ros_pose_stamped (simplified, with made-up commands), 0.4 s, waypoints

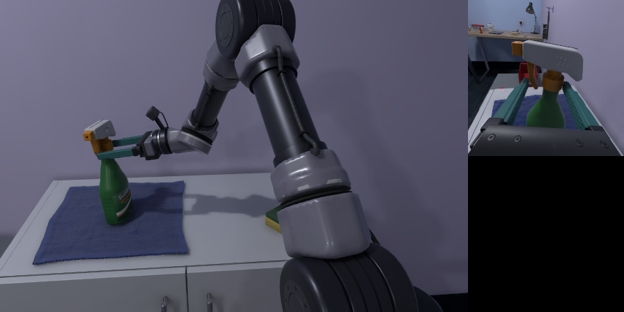R 713 -637 221, 98 -6 -21, -6 -100 0, 66. Camera 344 260 639, 4 -90 -43, -100 -5 1
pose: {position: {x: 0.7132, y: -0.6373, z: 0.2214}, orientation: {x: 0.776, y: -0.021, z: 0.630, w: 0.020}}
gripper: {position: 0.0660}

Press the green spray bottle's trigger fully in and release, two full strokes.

pose: {position: {x: 0.7024, y: -0.6364, z: 0.2210}, orientation: {x: 0.761, y: -0.017, z: 0.648, w: 0.024}}
gripper: {position: 0.0564}
